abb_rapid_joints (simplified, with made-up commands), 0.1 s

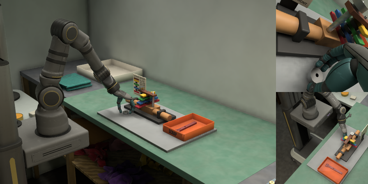R joints 18 12 29 133 -74 36 117, 431 -15 30, 0 0 -100, 71 -71 0, 33, tips 13 16 105, 20 61 106, 5 62 105. Torso joints 528. Base. Camera -522 -1301 711, 59 73 -34, 78 -63 -1
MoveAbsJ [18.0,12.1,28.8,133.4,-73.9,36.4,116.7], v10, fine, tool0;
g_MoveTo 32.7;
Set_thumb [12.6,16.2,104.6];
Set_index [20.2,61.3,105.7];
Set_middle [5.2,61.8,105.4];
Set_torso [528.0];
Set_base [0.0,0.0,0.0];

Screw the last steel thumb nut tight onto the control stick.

MoveAbsJ [18.6,12.8,29.4,133.3,-75.2,36.5,117.9], v30, fine, tool0;
g_MoveTo 23.4;
Set_thumb [12.6,21.2,104.6];
Set_index [20.2,55.3,105.7];
Set_middle [5.2,56.8,105.4];
Set_base [-0.1,-0.1,0.0];
